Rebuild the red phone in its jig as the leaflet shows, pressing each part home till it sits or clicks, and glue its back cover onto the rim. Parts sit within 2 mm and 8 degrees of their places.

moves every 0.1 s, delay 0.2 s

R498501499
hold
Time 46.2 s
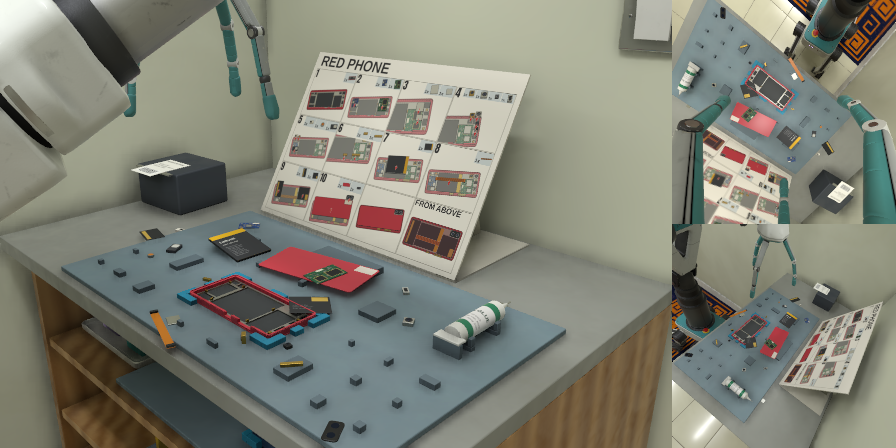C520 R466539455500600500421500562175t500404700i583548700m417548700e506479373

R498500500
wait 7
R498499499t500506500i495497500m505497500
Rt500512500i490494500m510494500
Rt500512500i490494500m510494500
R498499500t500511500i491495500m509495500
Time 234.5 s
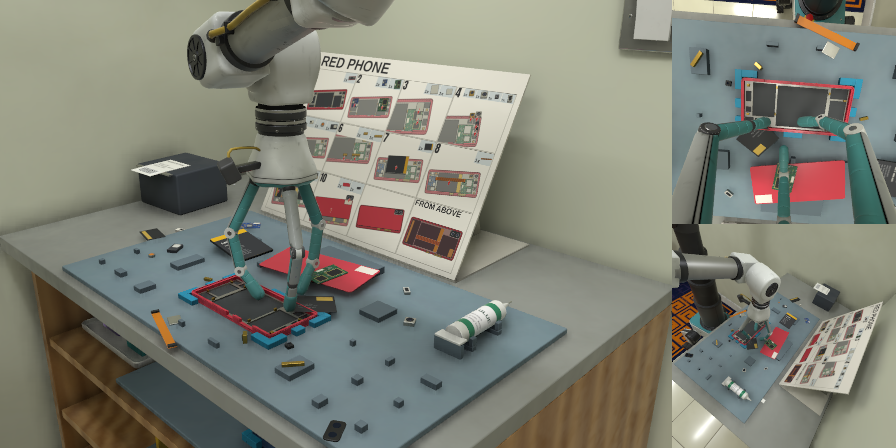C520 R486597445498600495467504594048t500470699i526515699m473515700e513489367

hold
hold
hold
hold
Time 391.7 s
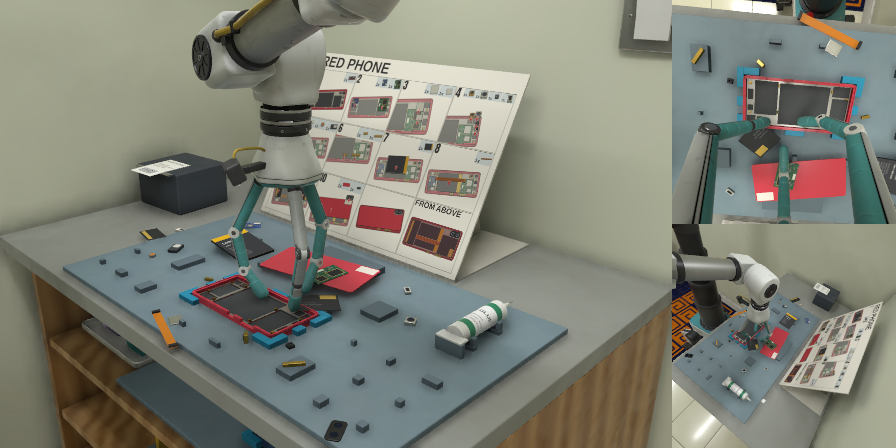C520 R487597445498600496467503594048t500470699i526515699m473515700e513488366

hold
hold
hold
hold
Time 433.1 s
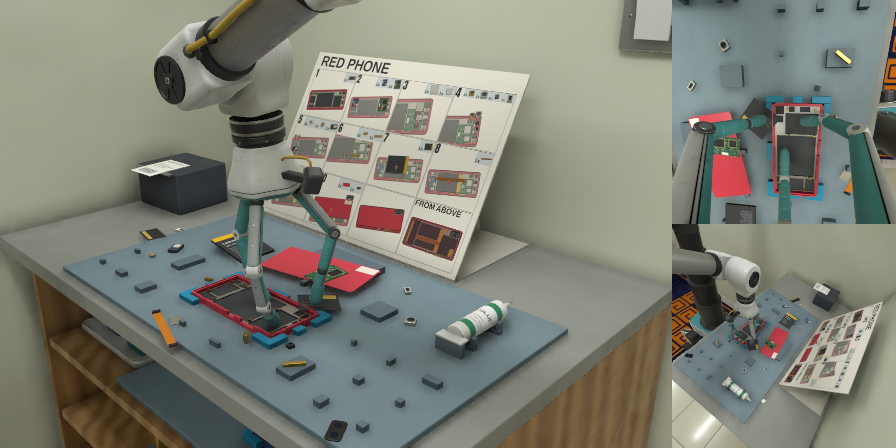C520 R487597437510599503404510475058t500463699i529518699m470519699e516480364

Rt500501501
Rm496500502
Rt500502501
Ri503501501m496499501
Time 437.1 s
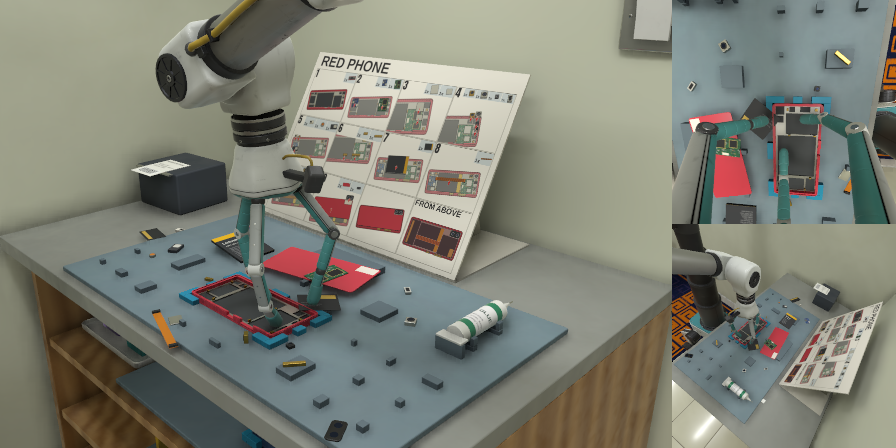C520 R487596437509600502404509475058t500467699i532516700m468518700e516479363

R505495501499510504500t500497500i498501499m501499499
R506498498498512505500i496499500
R507500498498513505500i496499499m501499500
R507500498498513504500
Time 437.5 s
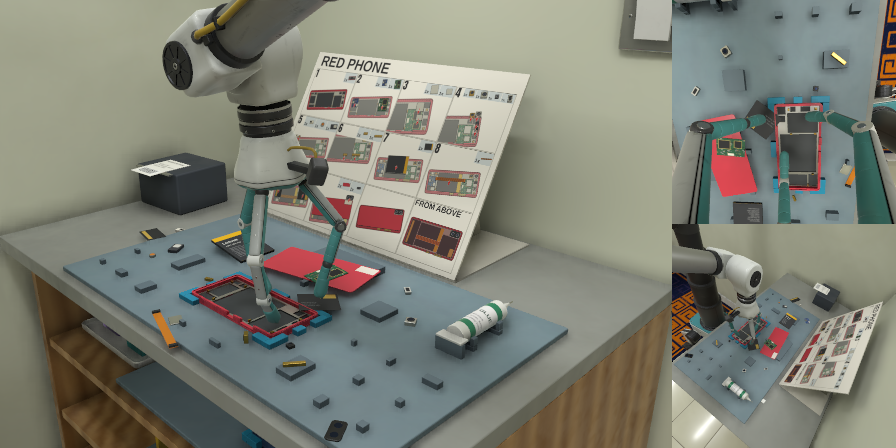C520 R488594437507600501402507480070t500461699i539521700m465521699e517478363

R506500498498513504500i499500500
R506500497497513504500
R506500497497512504500
R506500498498511504500
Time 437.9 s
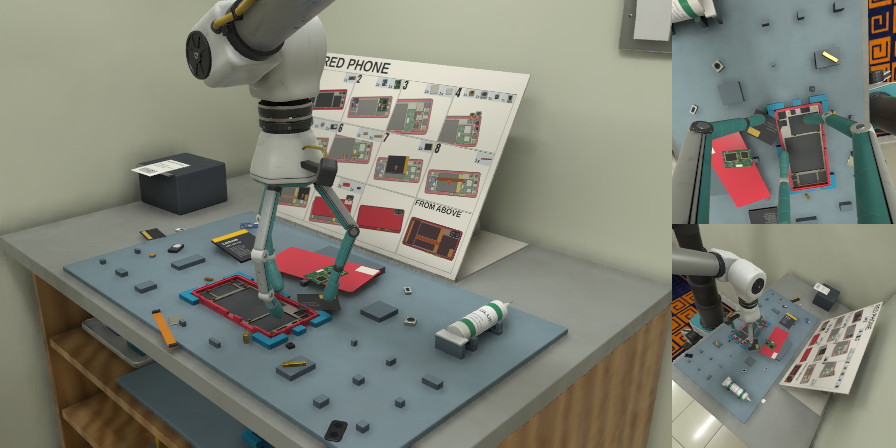C520 R490594437501600499400501495067t500461699i535520699m466520699e517477361

R505500498498509503500
hold
hold
hold
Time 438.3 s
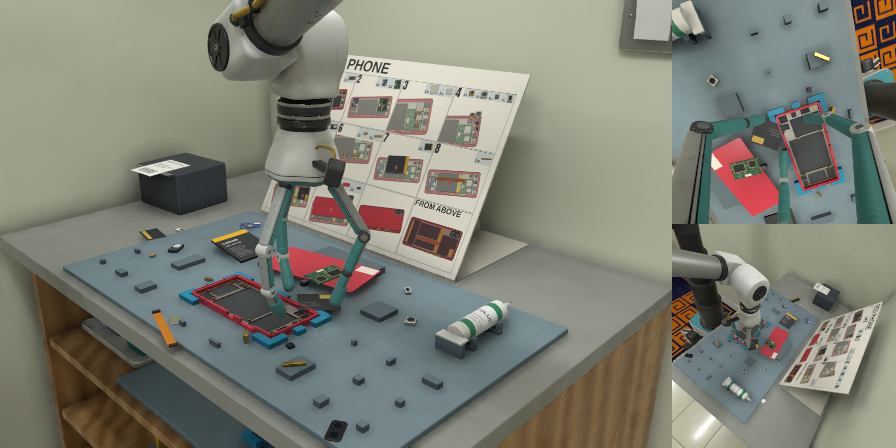C520 R492594436496600496400496509067t500461699i535520700m466520699e517477360

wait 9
R499504499e500499505
R499507499
R499509499
R499509500
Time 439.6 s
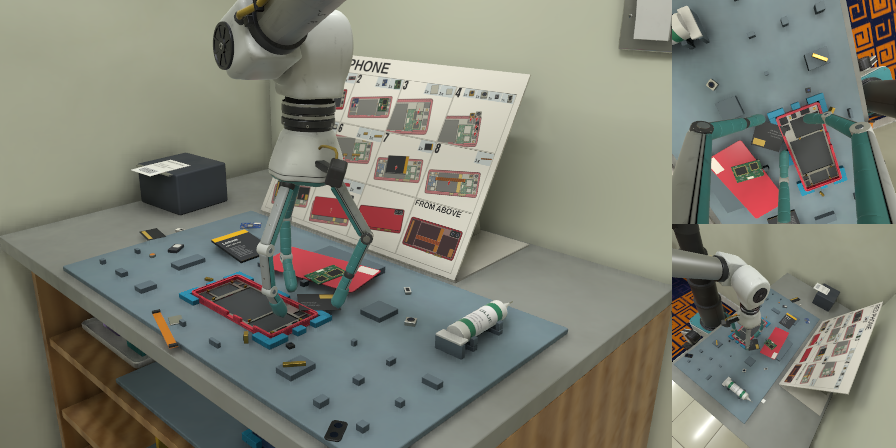C520 R493594436495600495401496510067t500461699i535520700m466520699e517476361

R498508500
R498507500
R498506499
R499506499
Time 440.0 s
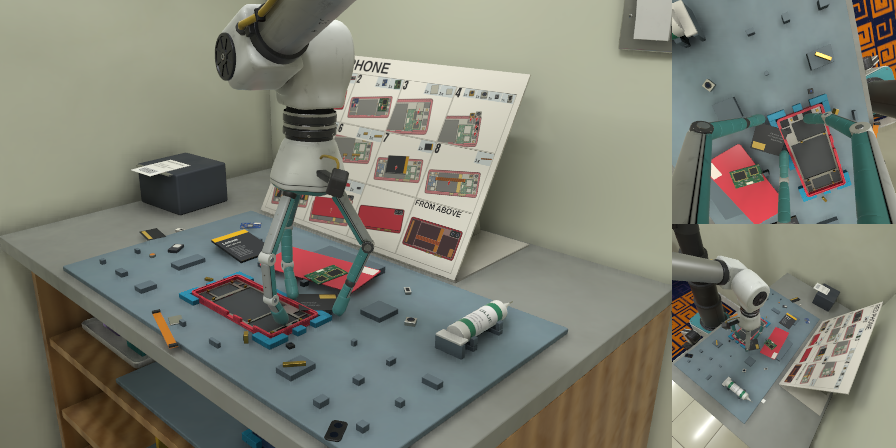C520 R493597436495600495401496511067t500461699i535520700m466520699e517477362

R499506499m499500501
R499507500m498500501
R499508500
R499510500t500499501m497501501
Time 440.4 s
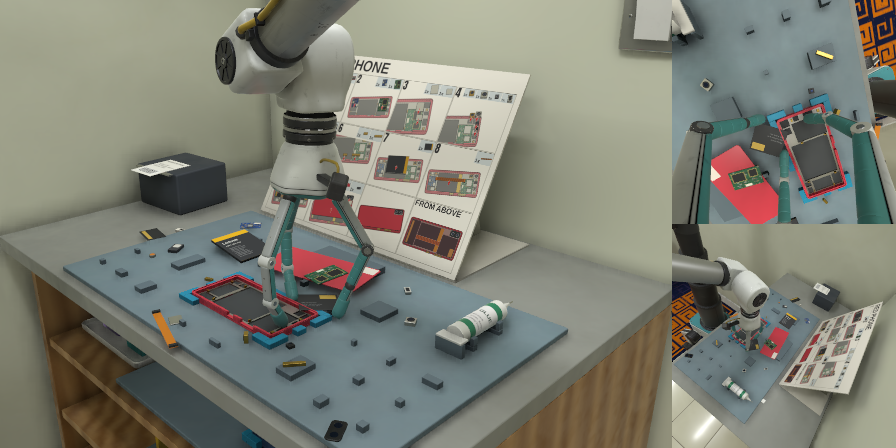C520 R493597436495600495401496510066t500461699i535520699m467520699e517478362

R499511500
R499512500t500498501m496501501
Ri499499501
Rm495500501
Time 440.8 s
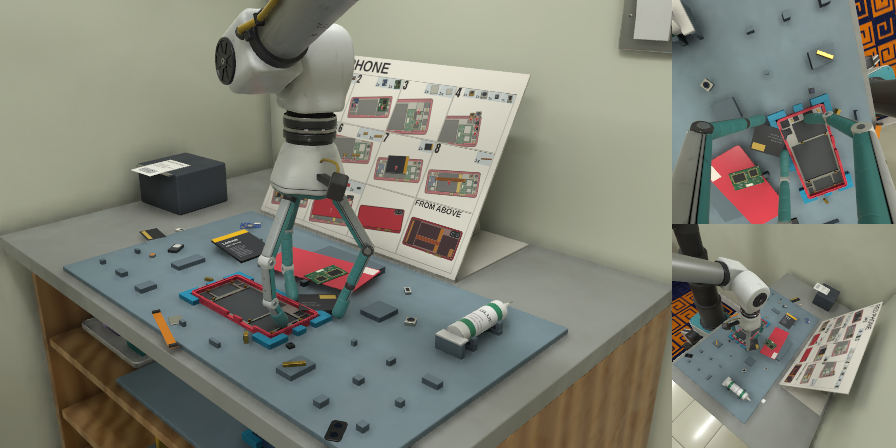C520 R493597436496600495401496511066t500461699i535521699m467520699e517478362

Rt500497501i498499501m494500501
hold
hold
Rm493501501
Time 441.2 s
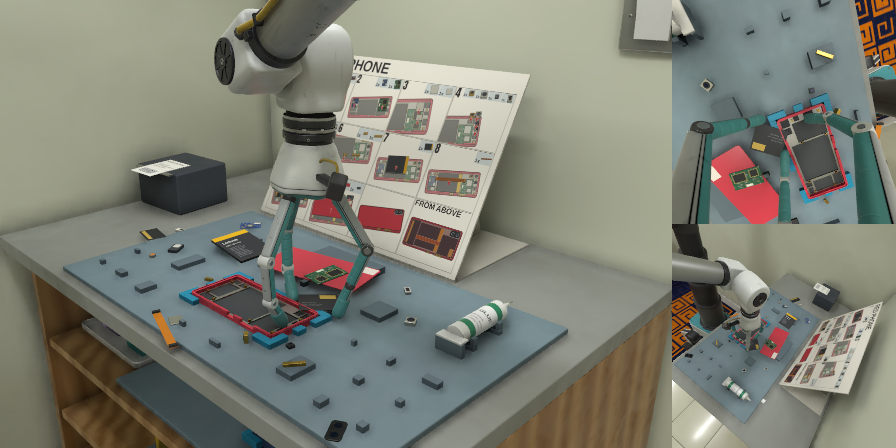C520 R493597436496600495401496511066t500461699i536521699m468520699e516478362

Rt500496501
Ri497498502m492501502
hold
Rt500496502m491501502
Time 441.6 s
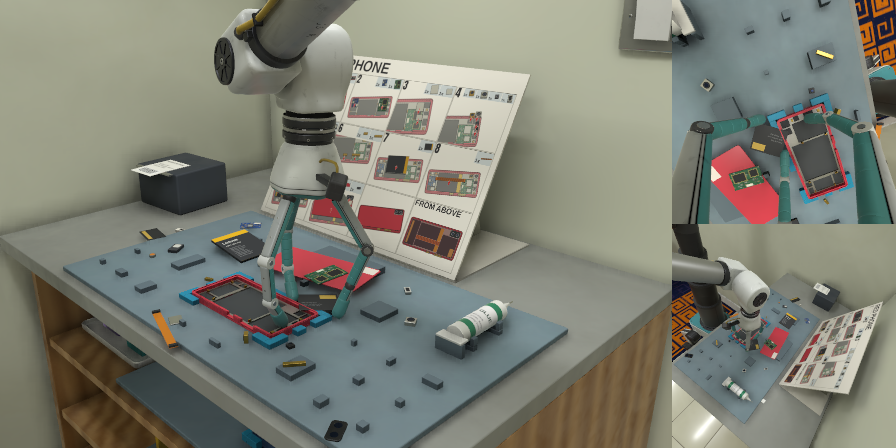C520 R493597436496600495401496511066t500461699i536521699m468520699e516478363

hold
Rt500496501m490501501
Rt500495501m490501501
hold
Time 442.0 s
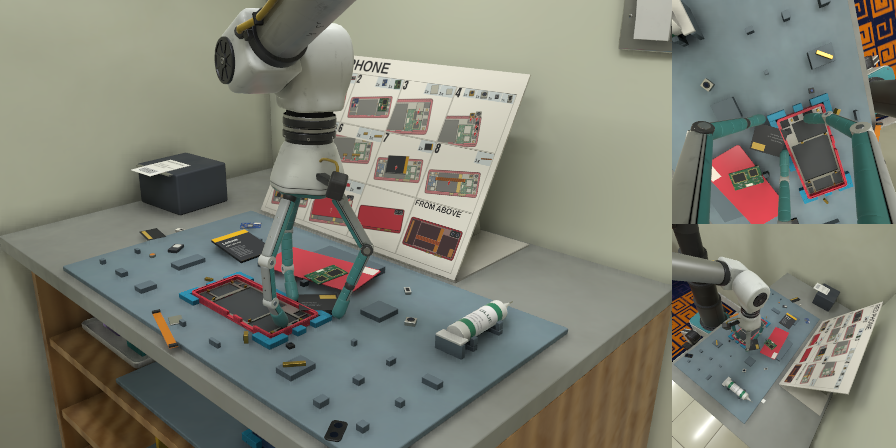C520 R493597436496600495401496511066t500461700i535520700m467520700e516478363

Rm489502501
hold
Rt500495501m488502501
Ri497499501
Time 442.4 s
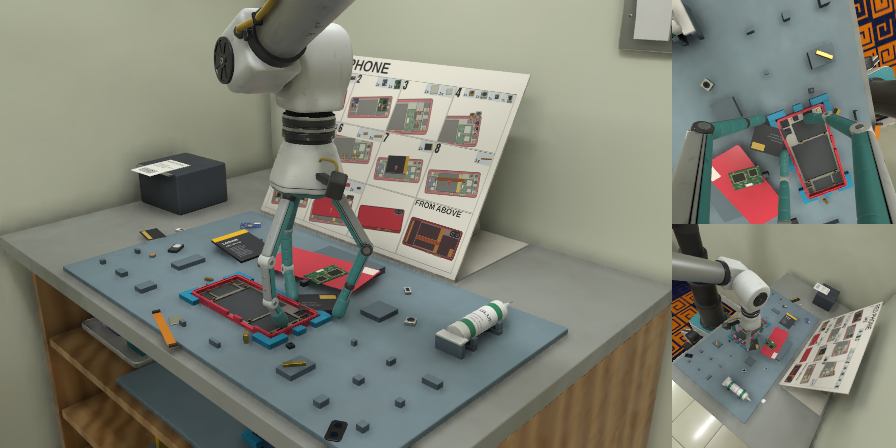C520 R493597436496600495401496511066t500461700i535520700m467519699e516478363

hold
Rm487503501
Rt500494501
hold
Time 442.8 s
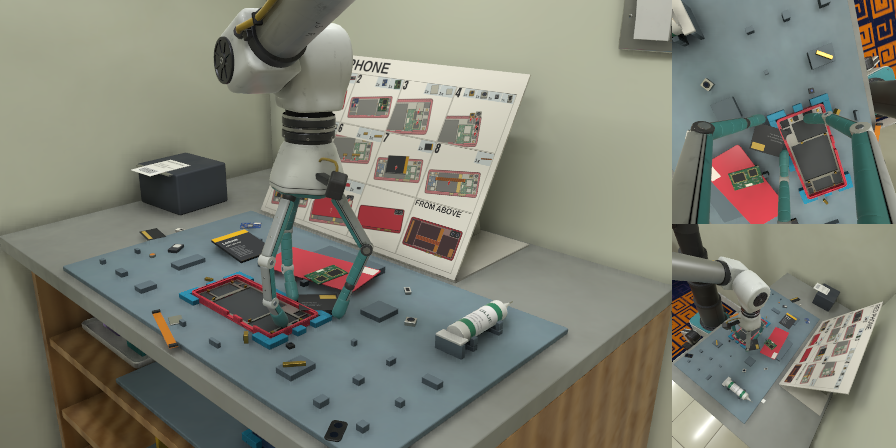C520 R493597436496600495401496511066t500461700i535520699m467519699e516478363

Rm486503501
hold
Ri497498501
Rm485504502
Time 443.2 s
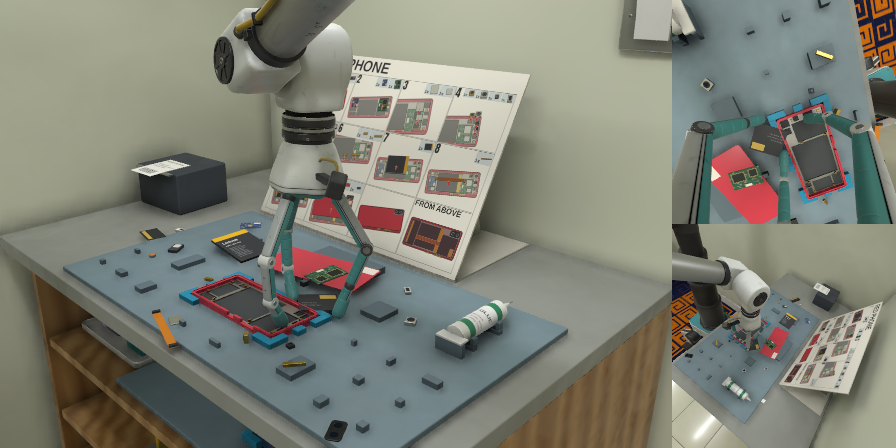C520 R493597436496600495401496510066t500461700i535520699m467519699e516478363

hold
hold
Rt500493501
Ri496499501
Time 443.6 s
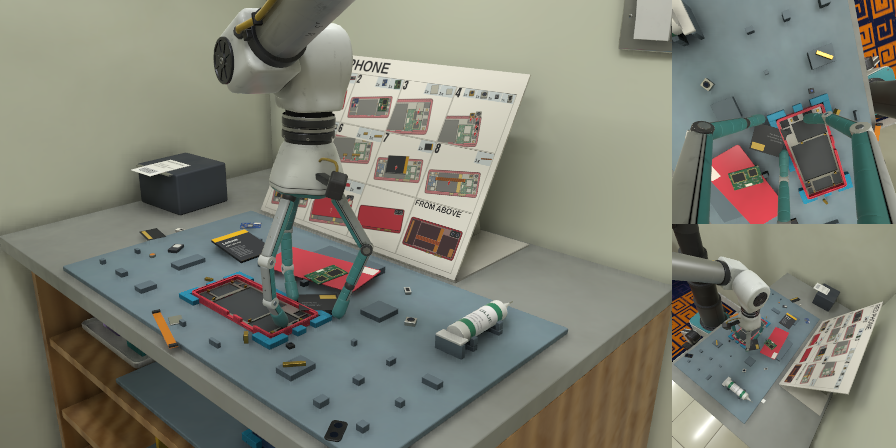C520 R493597436496600495401496510066t500461700i535520699m467519699e516478363

Rm484505501
hold
hold
Rm483506502
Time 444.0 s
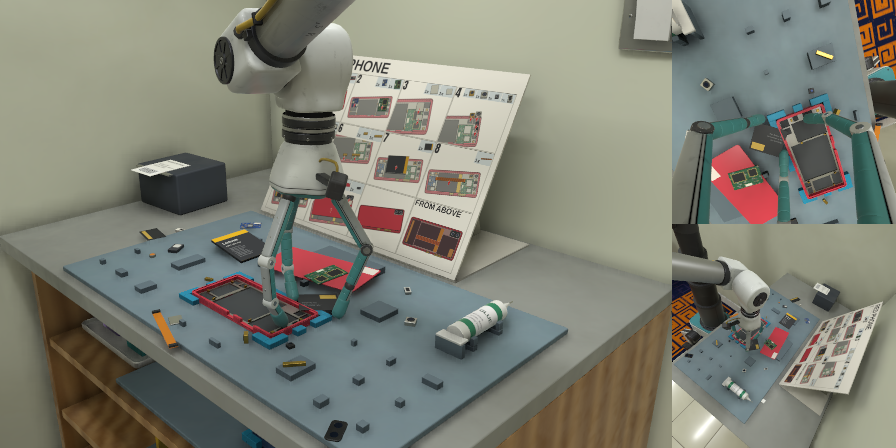C520 R493597436496600495401496510066t500460700i535520699m467519699e516478363

hold
hold
Rm482506501
Rt500492501m482507501
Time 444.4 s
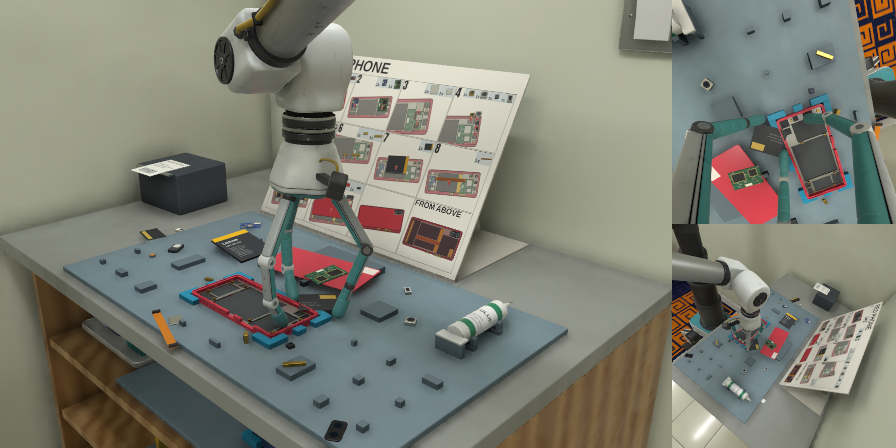C520 R493597436496600495401496510066t500461700i535520699m467519699e516478363

hold
hold
hold
Ri497498501m481507501
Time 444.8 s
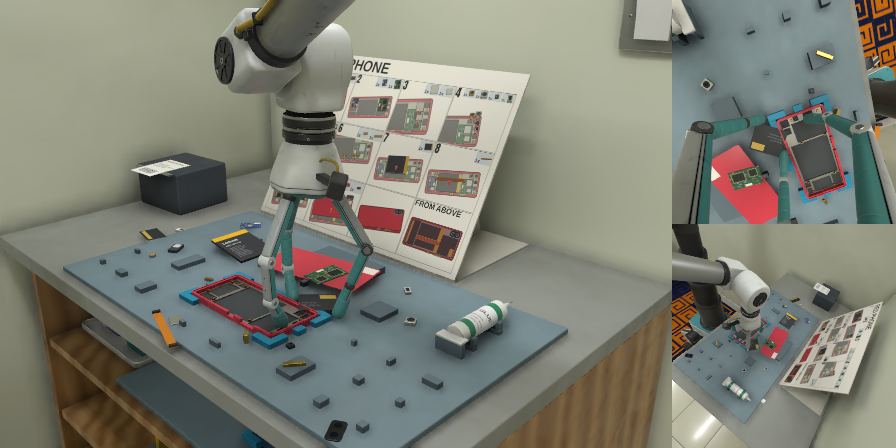C520 R493597436496600495401496510066t500461699i535520699m467519699e516478363

Rm481508501
hold
hold
Rm480508501
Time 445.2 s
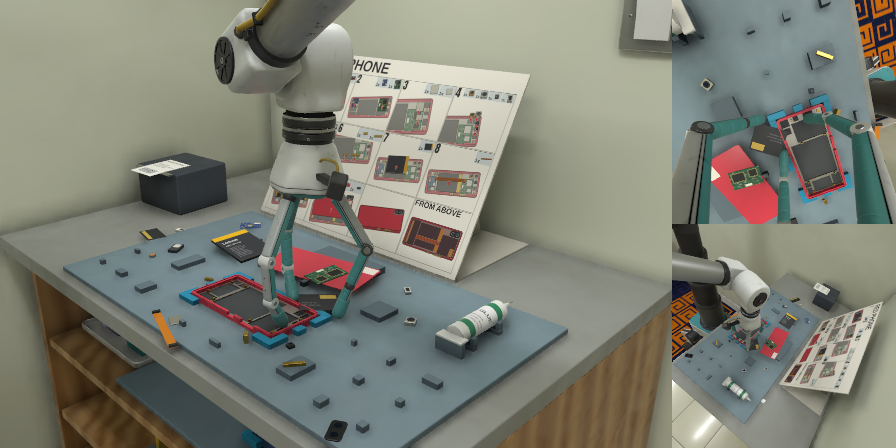C520 R493597436496600495401496510066t500461699i535520699m467519699e517478363

Rt500491501m480509501
hold
hold
Rm479509501
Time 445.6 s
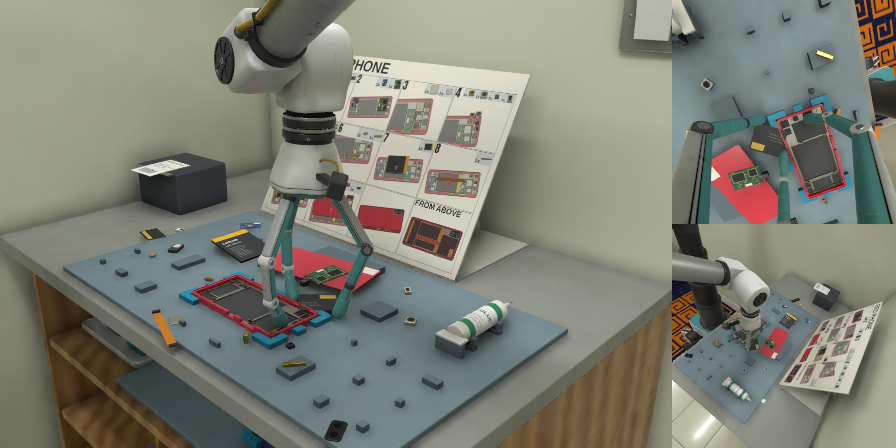C520 R493597436496600495401496510066t500460699i535520699m467519699e516478363

hold
Rm479510501
hold
Rm478510501
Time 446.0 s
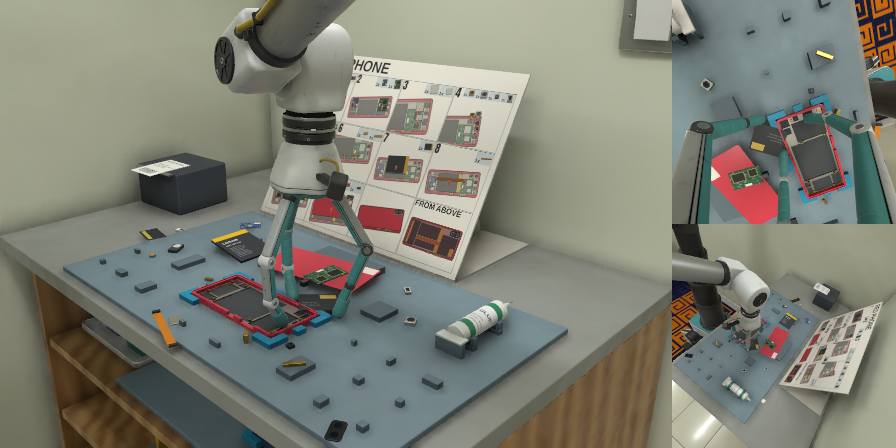C520 R493597436495600495401496510066t500460699i535520699m467519699e517478363

hold
Rm478511501
Rt500490501
Rm477511501
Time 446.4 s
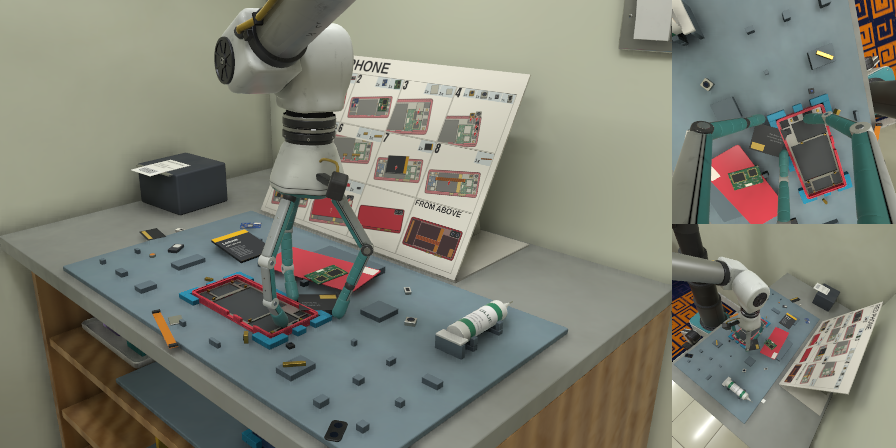C520 R493597436495600495401496510066t500460699i535520699m467519699e516478363

hold
Rm477512501
hold
Rm476512501
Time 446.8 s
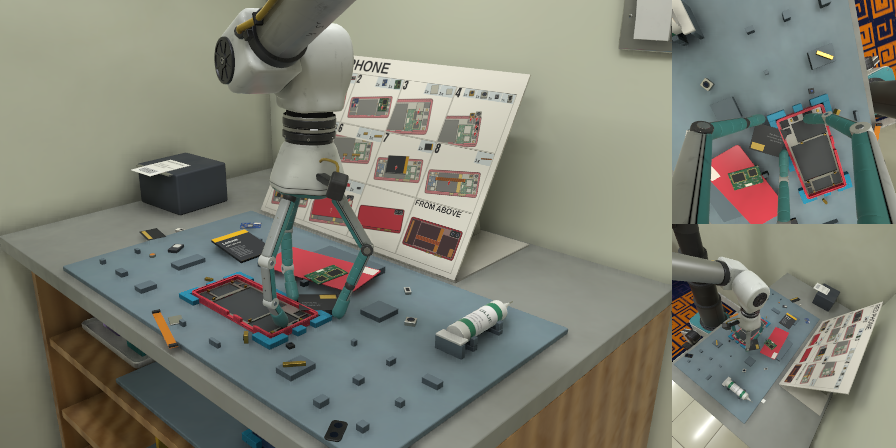C520 R493597436495600495401496510066t500460699i535520699m466519699e517478363

hold
Rm476513501
hold
Rm475513501
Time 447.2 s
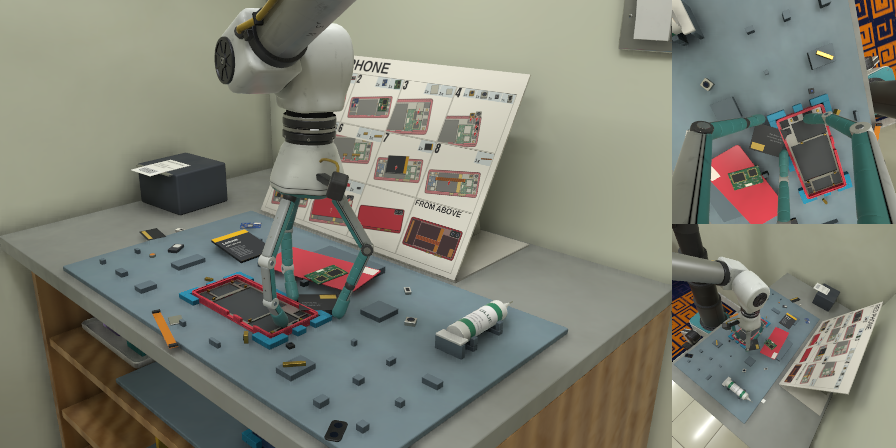C520 R493597436495600495401496510066t500460699i535520699m466519699e517478363

hold
Rt500489501
hold
Rm474514500
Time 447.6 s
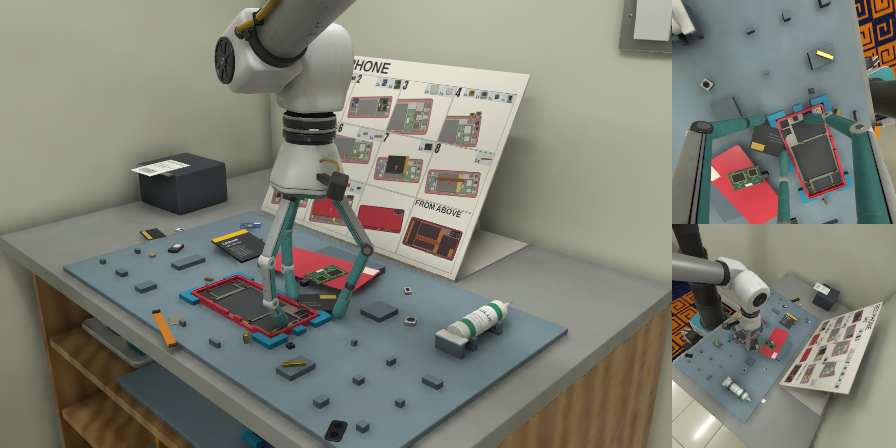C520 R493597436495600495401496510066t500460699i535520699m466519699e517478363

hold
hold
Rm474515501
hold
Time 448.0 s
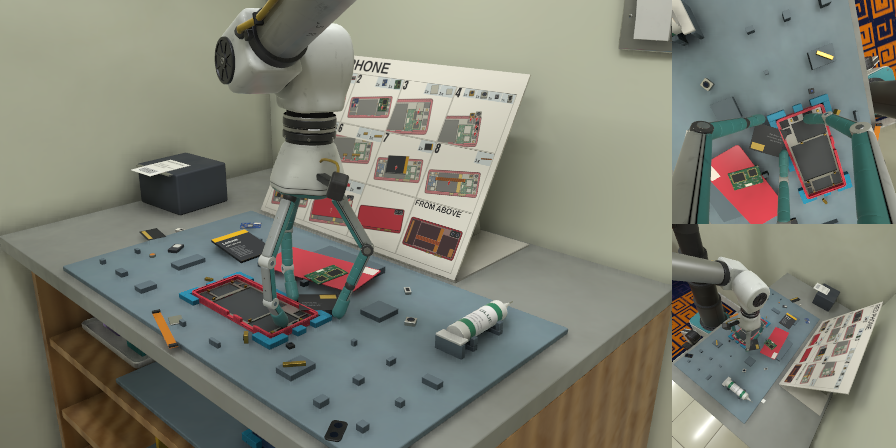C520 R493597436495600495401496510066t500460699i535520699m466519699e517478362

Rt500489502
R500512501
Rt500488502
Rm473515501
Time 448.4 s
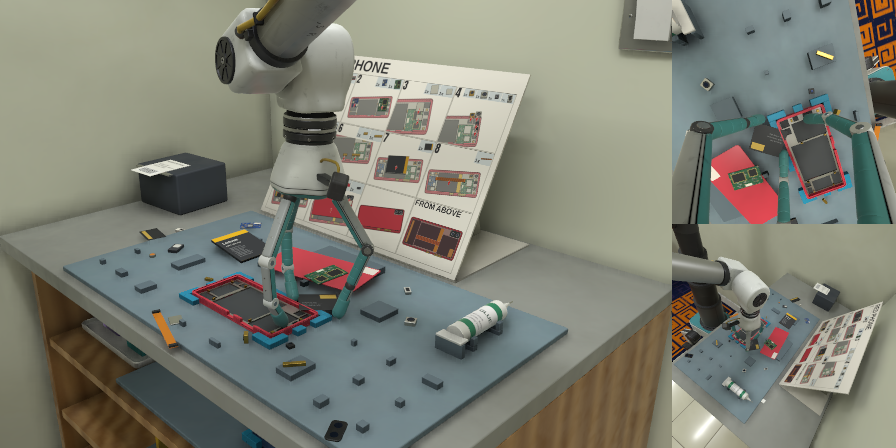C520 R493597436495600495401496510066t500461699i535520699m466519699e517478362

hold
Ri497497501
Rt500487501
hold
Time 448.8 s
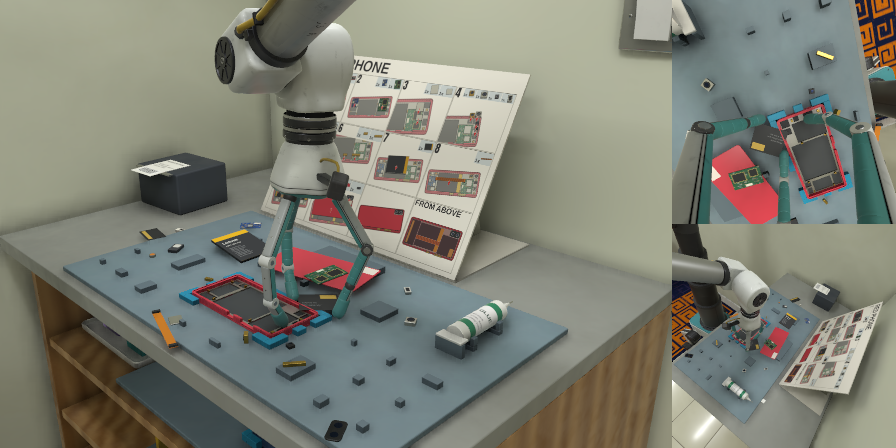C520 R493597436496600495401496510066t500461700i535521699m466520699e517478363

hold
Rm473516500
Rt500486501
Rm472516500
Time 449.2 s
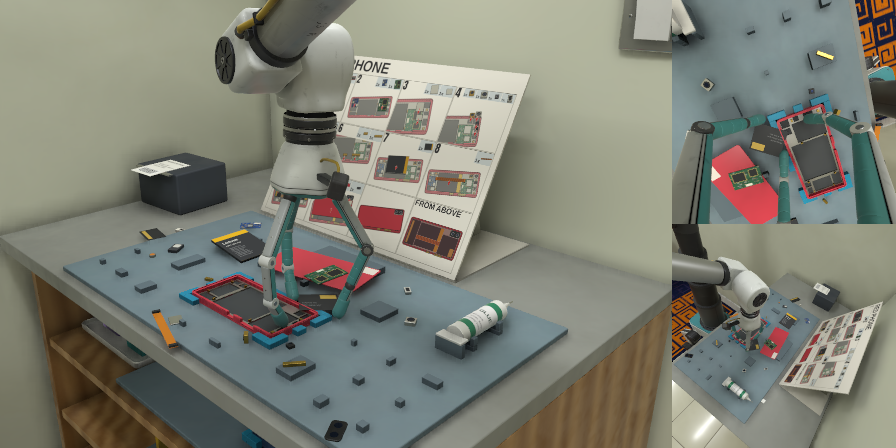C520 R493597436495600495401496510066t500461700i535521699m466520699e517478362

hold
Ri497496500
hold
Rt500486501
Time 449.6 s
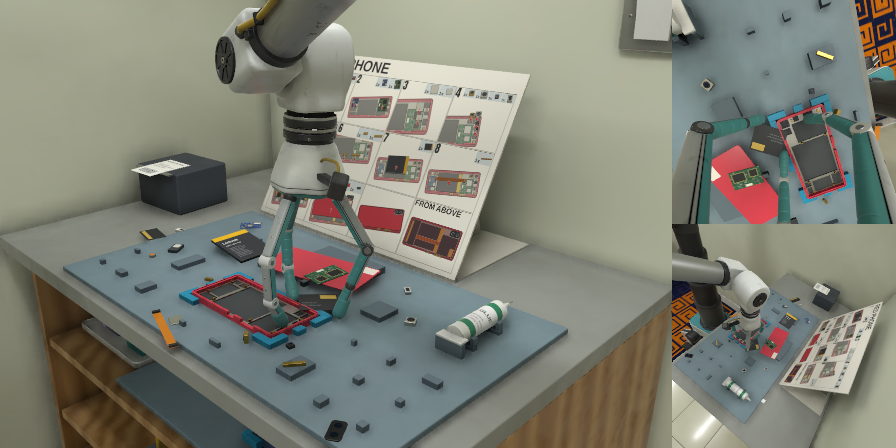C520 R493597436495600495401496510067t500461699i535521699m466520699e517478362

Ri497496501
R500512502
Rm471517501
hold
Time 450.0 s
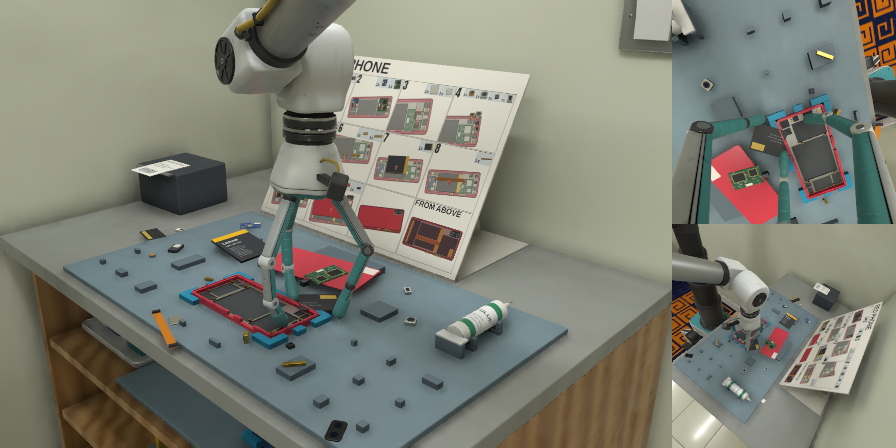C520 R493597436495600495401496510067t500460699i535520699m466519699e517478362

hold
hold
hold
hold
